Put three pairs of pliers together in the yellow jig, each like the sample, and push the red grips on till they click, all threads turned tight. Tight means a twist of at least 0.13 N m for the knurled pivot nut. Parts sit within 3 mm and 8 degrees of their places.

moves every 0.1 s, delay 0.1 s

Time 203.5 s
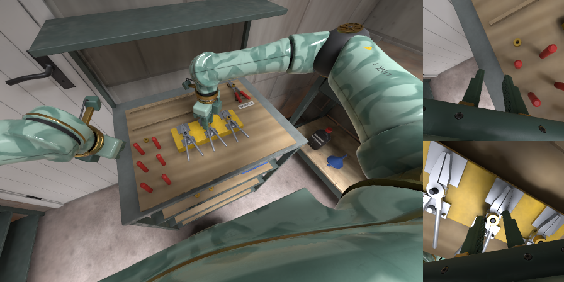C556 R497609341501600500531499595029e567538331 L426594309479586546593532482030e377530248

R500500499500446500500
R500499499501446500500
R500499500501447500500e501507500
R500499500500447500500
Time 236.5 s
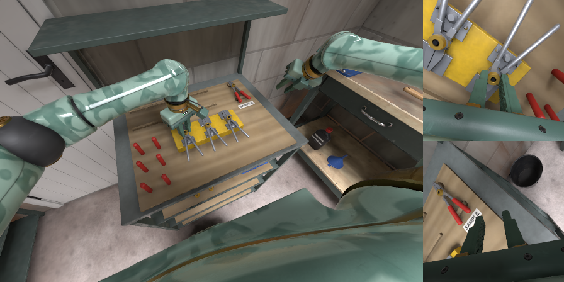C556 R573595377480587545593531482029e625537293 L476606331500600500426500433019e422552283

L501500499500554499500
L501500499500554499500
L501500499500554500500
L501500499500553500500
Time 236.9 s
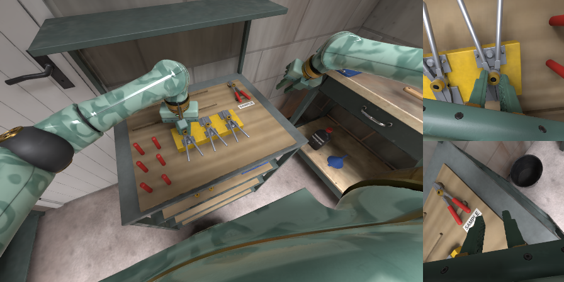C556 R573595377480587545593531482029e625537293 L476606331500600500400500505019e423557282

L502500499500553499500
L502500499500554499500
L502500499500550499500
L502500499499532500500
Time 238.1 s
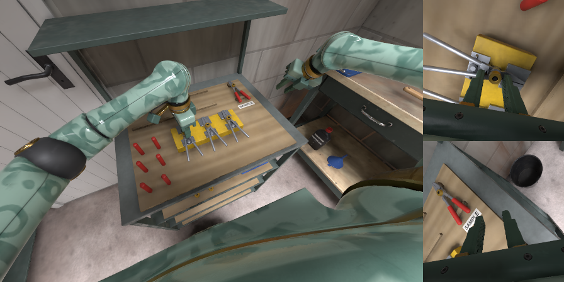C556 R573595377480587545593531482029e625537293 L476607331500600501448499585029e425563281

L499499500500458500500
L499499500500448500500
L500500500500446500500
L500500499500447500500
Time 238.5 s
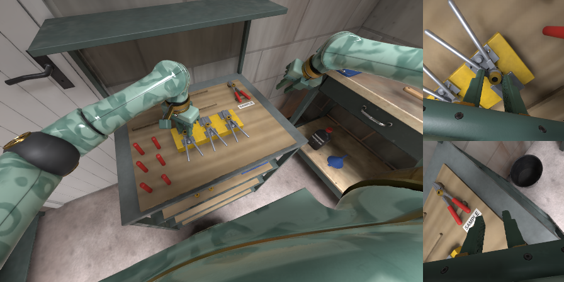C556 R573595377480587545593531482029e625537293 L476607331500600500409500541029e423560282

L500499499500447500500
L499499500500446499500
L499499500500446499500
L500499500500447500500
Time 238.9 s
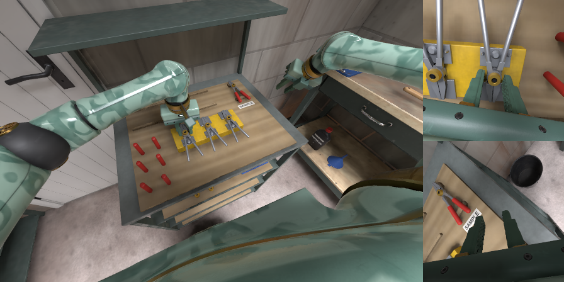C556 R573595377480587545593531482029e625537293 L476607331500600500407500464029e422555283

L500499499500447500500
L500499499500447500500
L500499499500446500500
L500500500500446500500
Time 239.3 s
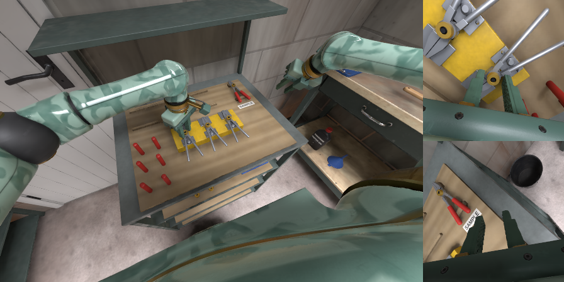C556 R573595377480587545593531482029e625537293 L476607331500600500459500409029e421550283

L500499500500447500500
L500499500500447500500
L500499499500447499500
L499499500500447499500
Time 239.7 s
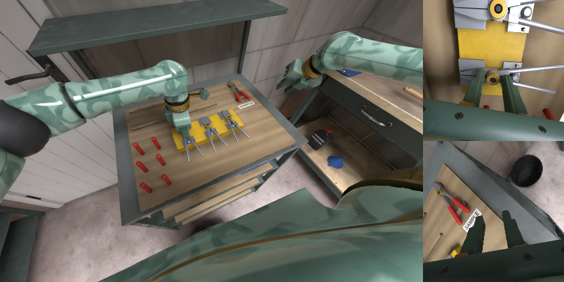C556 R573595377480587545593531482029e625537293 L476607331500600500535500406029e421544284

L499499500500446500500
L500499499500446500500
L500499499500447500500
L499500500500447500500
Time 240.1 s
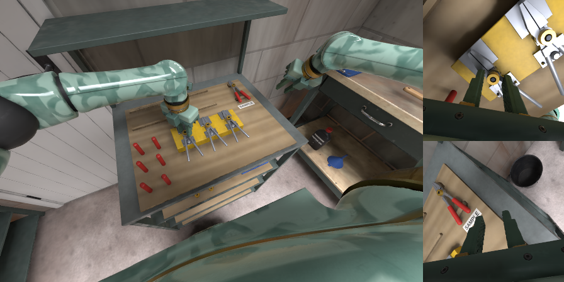C556 R573595377480587545593531482029e625537293 L476607331500600500591500459029e422538285

L499500500500446500500
L500499500500446499500
L500499499500451499500
L500499499500469500500
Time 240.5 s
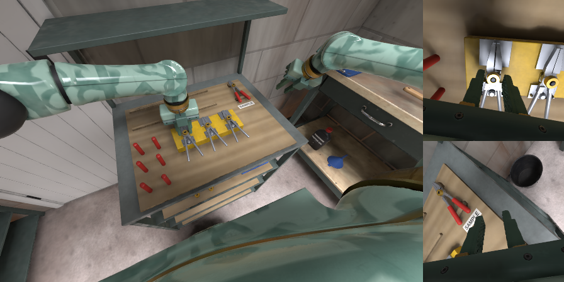C556 R573595377480587545593531482029e625537293 L476607331501600500594499535029e423533285

L500499500500488500500
hold
L500499499500500500482
L500499499
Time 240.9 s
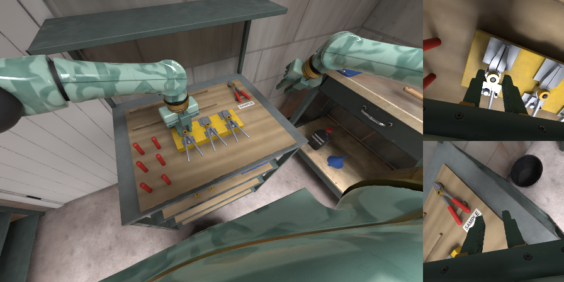C556 R573595377480587545593531482029e625537293 L476607331501600500585499553029e424531285

hold
hold
L500500500500504500500
L500500499500522500492
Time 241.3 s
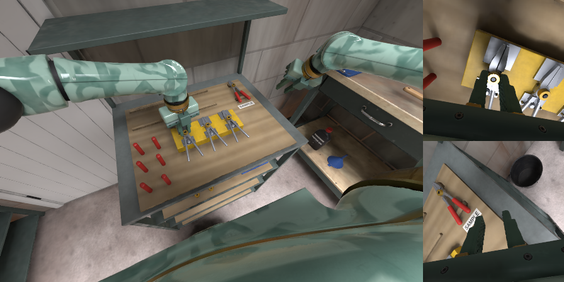C556 R573595377480587545593531482029e625537293 L476606331501600500585500552019e424530285

L500500499500542500500
L500500500500552500500
L500501500500553500500
L500501500500553500500
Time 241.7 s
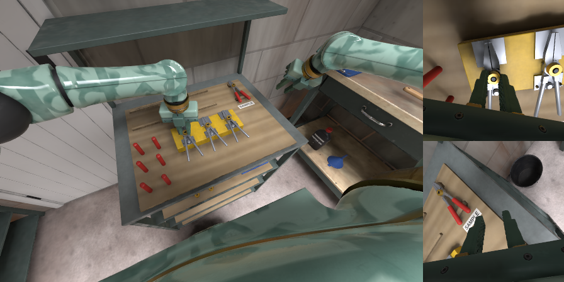C556 R573595377480587545593531482029e625537293 L476606331501600500600499495018e423535285

L500501500500554500500
L500501499500554500500
L500501499501553500500
L501501499500553500500
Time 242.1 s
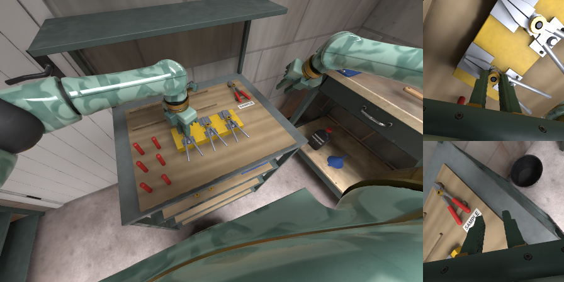C556 R573595377480587545593531482029e625537293 L476606331501600500567499426018e421541284

L501501499500554500500
L501501499500554500500
L501501499500554500500
L501501499500553500500
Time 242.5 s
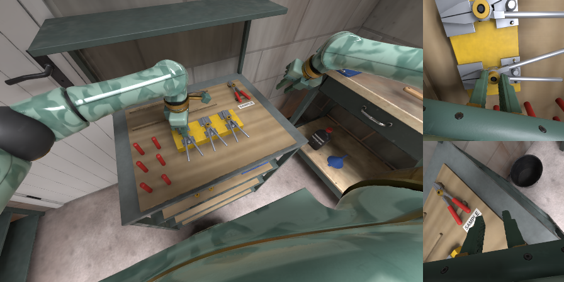C556 R573595377480587545593531482029e625537293 L476606331500600500495500400018e421547284

L501501499500553500500
L501501499500554500500
L501501499500554500500
L501501499500554500500
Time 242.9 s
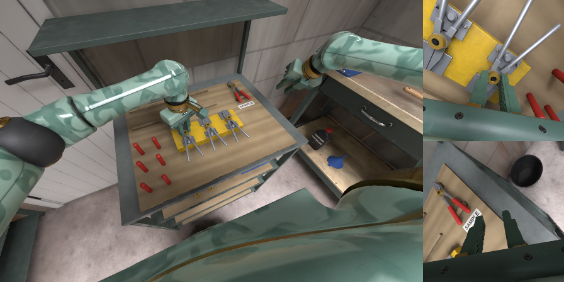C556 R573595377480587545593531482029e625537293 L476607331500600500426500433018e422552283

L502501499500554500500
L502501499500554500500
L502500499499553499500
L502500499499553499500
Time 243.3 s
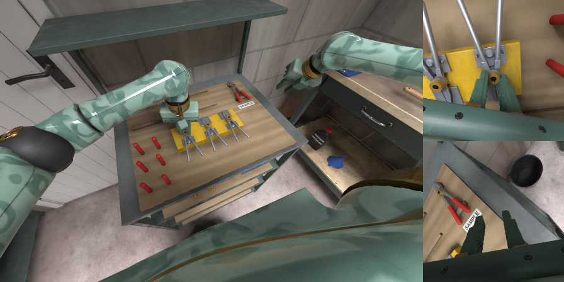C556 R573595377480587545593531482029e625537293 L476607331499600500400499505018e423557282

L502500498500554499500
L502500498500554499500
L502500498500550500500
L502500498500532500500
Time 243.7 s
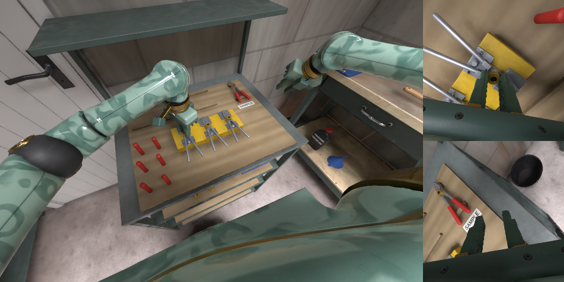C556 R573595377480587545593531482029e625537293 L476607331500600500433500574018e424562281

hold
L502500499499502499500
hold
hold
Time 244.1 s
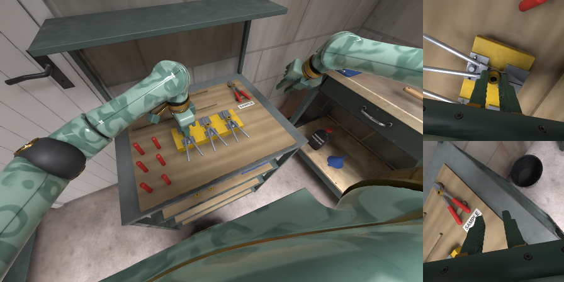C556 R573595377480587545593531482029e625537293 L476607331500600500448500586018e425563281

L502500498500500500511
hold
hold
L500500499500499499500
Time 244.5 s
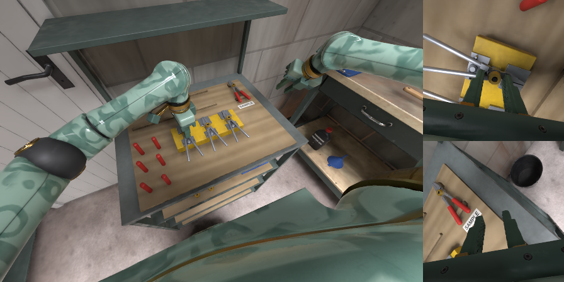C556 R573595377480587545593531482029e625537293 L476607331500600500449499586029e425563281

L500500500500496499500
L500499500500478500500
L500499500500458500500
L500499499500448500500
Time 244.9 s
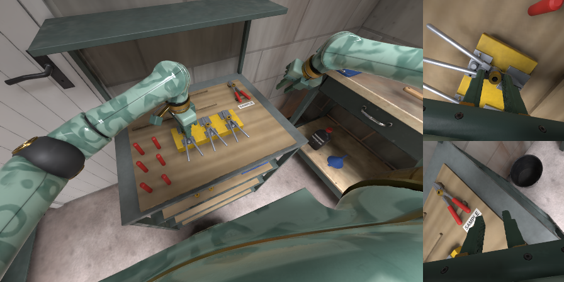C556 R573595377480587545593531482029e625537293 L476607331500600500431500573029e424563281

L499499500500447500500
L499499500500447500500
L500500500500446500500
L500500499500446500500
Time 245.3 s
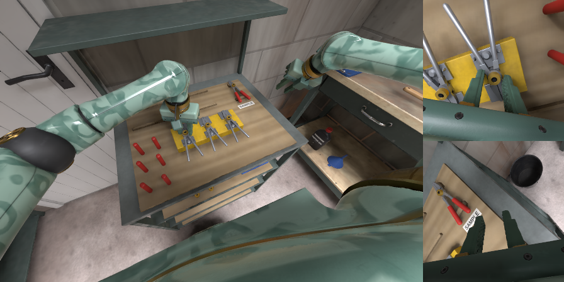C556 R573595377480587545593531482029e625537293 L476607331500600500400500503029e423558282

L500499499500447500500
L500499499500447500500
L500499500500446500500
L499499500500446500500
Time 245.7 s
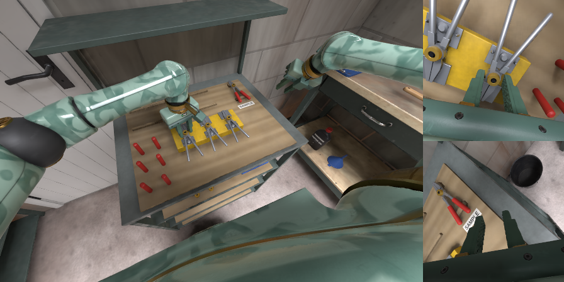C556 R573595377480587545593531482029e625537293 L476607331500600500427500431029e422552283

L500499500500447500500
L500500499500447500500
L500499499501447500500
L500499499500446500500
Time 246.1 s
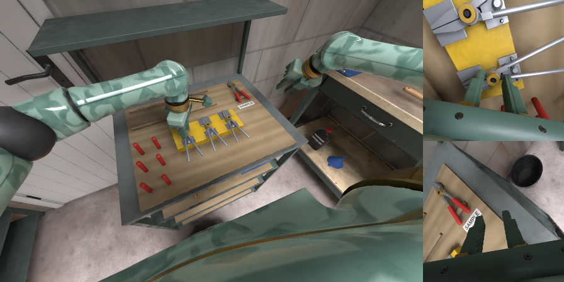C556 R573595377480587545593531482029e625537293 L476607331500600500497500400029e421547284

L500499500500446499500
L500499500500447499500
L499499500500447500500
L499499499500447500500
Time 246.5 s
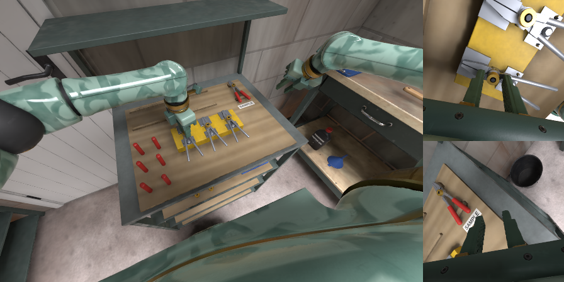C556 R573595377480587545593531482029e625537293 L476607331501600500569499427029e421542284

L500499500500447500500
L500500500500446500500
L499499500500446500500
L499499499500447499500
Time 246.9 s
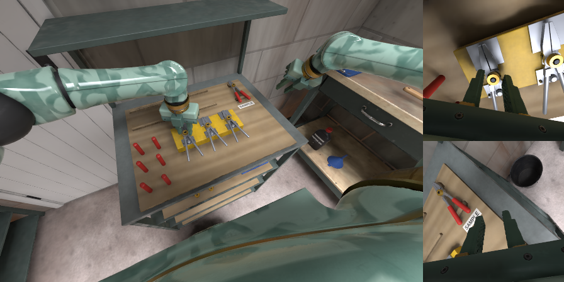C556 R573595377480587545593531482029e625537293 L476607331500600500600500497029e423536285

L500499499500451499500
L500499499500468500500
L500499500
hold
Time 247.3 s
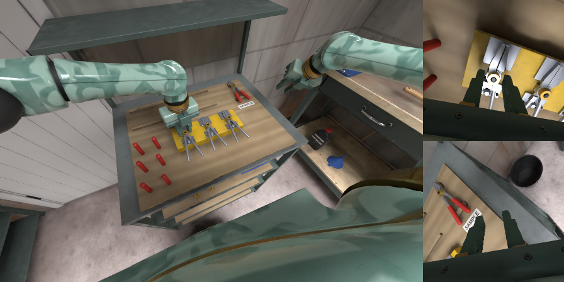C556 R573595377480587545593531482029e625537293 L476607331500600500585500552029e424531285

L500500500500500500482
hold
hold
hold
L500499499500504500492
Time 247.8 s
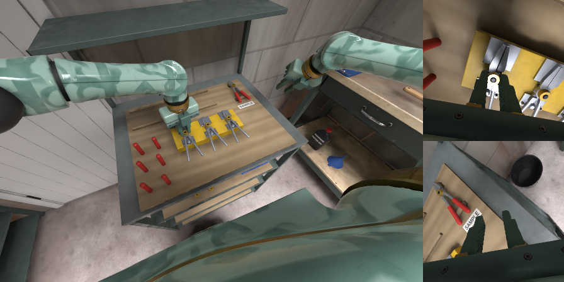C556 R573595377480587545593531482029e625537293 L476607331500600500585500553018e424531285

L500500499500522500500
L500500499500541500500
L500500499500551500500
L500500499500553500500
